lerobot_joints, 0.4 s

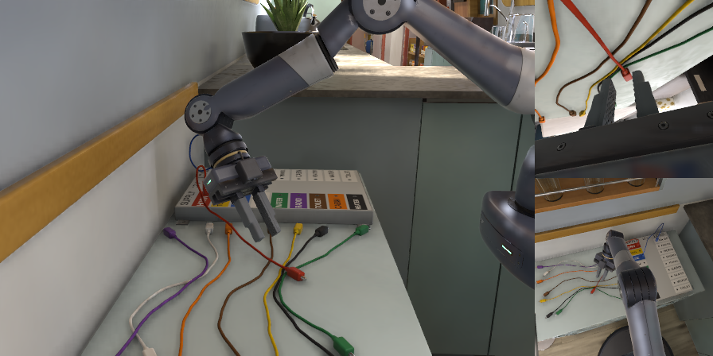R joints 3 68 51 27 94 41, 561 78 55, -47 48 -75, -75 -65 5, 23. Torso joints 382. Base. Camera 514 871 383, 5 -96 -29, -100 -6 0
{"j1.pos": 2.7, "j2.pos": 67.8, "j3.pos": 51.3, "j4.pos": 27.1, "j5.pos": 93.6, "j6.pos": 41.3, "grip.pos": 21, "t1.pos": 381.6, "forward.pos": 0.0, "left.pos": 0.0, "turn_left.pos": 0.0}

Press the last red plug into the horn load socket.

{"j1.pos": 3.8, "j2.pos": 71.1, "j3.pos": 49.6, "j4.pos": 33.1, "j5.pos": 98.1, "j6.pos": 37.8, "grip.pos": 21, "t1.pos": 381.7, "forward.pos": 0.0, "left.pos": 0.1, "turn_left.pos": 0.0}
